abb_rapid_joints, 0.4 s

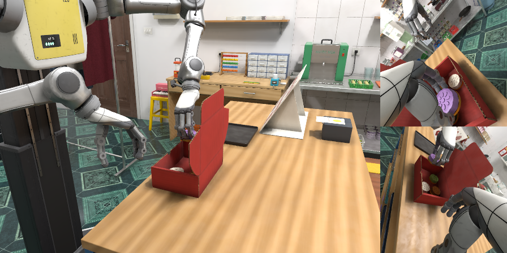R joints 18 57 -46 135 34 -61 12, 487 -198 1018, 14 -10 -98, 58 82 0, 71, tips 11 7 134, 25 95 136, 6 94 135, -11 95 131. L joints 80 54 -124 110 11 -5 46, 537 118 980, 18 2 -98, -5 100 2, 50, tips 13 -18 134, 26 -83 135, 7 -85 135, -12 -79 131. Torso joints 913. Base. Camera 943 -759 1366, -38 85 -35, 91 41 -1
T_ROB_R: MoveAbsJ [18.1,56.9,-46.4,134.7,33.6,-60.8,11.9], vmax, fine, tool0;
T_ROB_R: g_MoveTo 71.4;
T_ROB_R: Set_thumb [11.4,7.0,134.1];
T_ROB_R: Set_index [24.7,94.7,135.6];
T_ROB_R: Set_middle [6.2,94.4,135.3];
T_ROB_R: Set_ring [-11.5,94.8,131.3];
T_ROB_L: MoveAbsJ [80.3,54.2,-123.7,110.2,10.9,-5.2,46.4], vmax, fine, tool0;
T_ROB_L: g_MoveTo 50.0;
T_ROB_L: Set_thumb [13.2,-17.9,133.8];
T_ROB_L: Set_index [25.5,-83.3,135.2];
T_ROB_L: Set_middle [7.1,-84.9,135.3];
T_ROB_L: Set_ring [-11.7,-78.9,131.4];
Set_torso [913.1];
Set_base [0.0,0.0,0.0];

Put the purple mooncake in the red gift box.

T_ROB_R: MoveAbsJ [18.1,56.9,-46.4,134.8,33.6,-60.7,11.9], vmax, fine, tool0;
T_ROB_R: g_MoveTo 71.5;
T_ROB_R: Set_thumb [11.3,7.6,134.0];
T_ROB_R: Set_middle [6.3,94.3,135.3];
T_ROB_R: Set_ring [-11.4,94.8,131.3];
T_ROB_L: MoveAbsJ [79.4,51.7,-122.9,109.1,10.7,-4.7,45.7], vmax, fine, tool0;
T_ROB_L: g_MoveTo 35.2;
T_ROB_L: Set_thumb [12.2,-31.9,131.7];
T_ROB_L: Set_index [24.0,-74.9,134.1];
T_ROB_L: Set_middle [6.8,-79.7,134.3];
T_ROB_L: Set_ring [-11.7,-78.8,131.4];
Set_base [0.0,0.1,0.0];
